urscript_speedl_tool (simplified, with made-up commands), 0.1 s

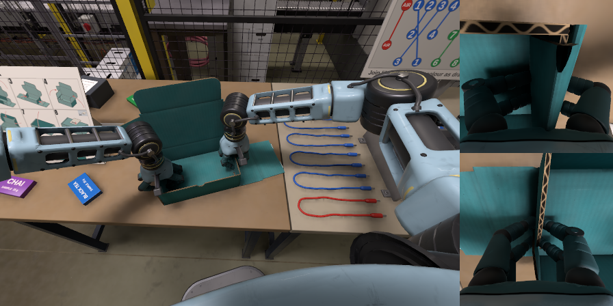R 13 549 361, -1 100 0, -96 -1 -27, 0, tips 19 -6 131, 19 8 130, -19 6 130, -19 -8 131. L -207 568 284, -4 100 0, -96 -4 -28, 12, tips 19 15 106, 19 -13 105, -19 -13 105, -19 14 103. Base. Camera 568, 0 81 58, 100 0 0

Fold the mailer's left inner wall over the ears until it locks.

right: speedl(in_tool([0.000, 0.000, 0.000, 0.00, 0.00, 0.00]), a=5)
right: rq_move(255)
right: set_thumb([0.000, 0.000, 0.000])
right: set_index([0.000, 0.000, 0.000])
right: set_middle([0.000, 0.000, 0.000])
right: set_ring([0.000, 0.000, 0.000])
left: speedl(in_tool([0.001, -0.002, 0.018, -0.15, 0.02, 0.00]), a=5)
left: rq_move(242)
left: set_thumb([0.000, 0.000, 0.000])
left: set_index([0.000, 0.000, 0.000])
left: set_middle([0.000, 0.000, 0.000])
left: set_ring([0.000, 0.000, 0.000])
set_base([0.000, 0.000, 0.00])
